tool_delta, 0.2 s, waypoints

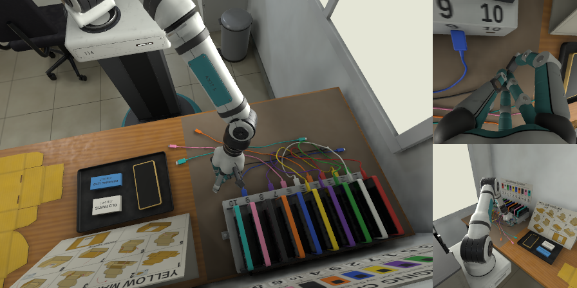R 2 737 186, -23 91 -33, -76 5 65, 0, tips 0 -7 151, 42 -13 146, 6 4 150, -4 9 151, -9 -1 151. Base. Camera 1599, -2 92 39, 100 2 0

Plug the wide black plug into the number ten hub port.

R496497503504508483499t500514493i494502499m489489493r508486491l517503492 B500500500
